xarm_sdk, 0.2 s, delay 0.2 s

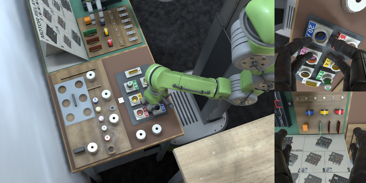R 415 -330 208, 0 0 -100, 0 100 0, 126, tips 18 -74 147, 18 74 147, -18 74 147, -18 -74 147. L 293 104 59, 0 0 -100, 94 34 0, 32, tips 19 24 147, 18 -24 147, -18 -24 147, -18 23 146. Base. Camera 513 488 1261, -13 -35 -93, -94 33 1
right.set_servo_cartesian([415.0, -330.3, 208.3, -179.8, 0.2, 180.0])
right.set_gripper_position(850)
right.move_thumb(18.4, -73.8, 146.7)
right.move_index(18.4, 73.7, 146.7)
right.move_middle(-18.4, 73.7, 146.7)
right.move_ring(-18.4, -73.7, 146.7)
left.set_servo_cartesian([292.7, 104.1, 59.5, 180.0, -0.2, 109.9])
left.set_gripper_position(214)
left.move_thumb(18.6, 23.9, 146.7)
left.move_index(18.4, -23.9, 146.8)
left.move_middle(-18.4, -23.8, 146.8)
left.move_ring(-18.4, 23.0, 146.4)
base.move(0.0, 0.0, 0.0)

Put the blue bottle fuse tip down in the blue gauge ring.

right.set_servo_cartesian([414.6, -330.1, 208.5, -179.8, 0.2, 180.0])
left.set_servo_cartesian([316.2, 94.0, 92.2, 179.8, -0.2, 112.8])
left.set_gripper_position(202)
left.move_thumb(18.6, 22.9, 146.7)
left.move_index(18.4, -22.9, 146.8)
left.move_middle(-18.4, -23.2, 146.0)
left.move_ring(-18.4, 23.3, 146.5)
